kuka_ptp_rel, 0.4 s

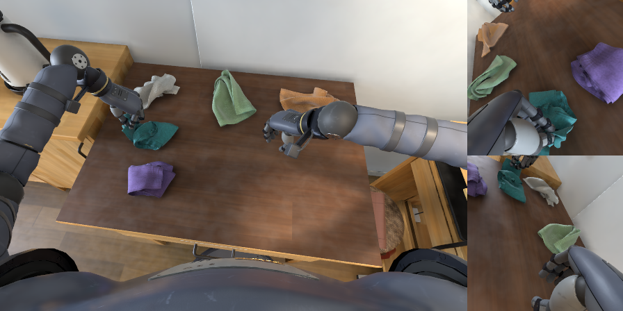R joints 58 53 -85 120 42 -49 35, 450 -120 902, 0 0 -100, 75 67 0, 30, tips 15 25 125, 21 69 126, 4 69 126, -12 70 122, -27 72 109. L joints 37 41 -30 80 70 -92 -71, 527 316 885, -1 26 -96, -3 96 26, 0, tips 14 -38 125, 21 -50 126, 3 -51 126, -13 -48 122, -28 -49 109. Torso joints 764. Base. Head 0 62. Camera 115 0 1456, 47 0 -88, 0 -100 0

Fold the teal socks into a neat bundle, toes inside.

R: GRIP(29.7)
L: PTP_REL {A1 2.43, A2 -3.08, A3 -5.61, A4 2.09, A5 -6.51, A6 -1.96, A7 3.18}
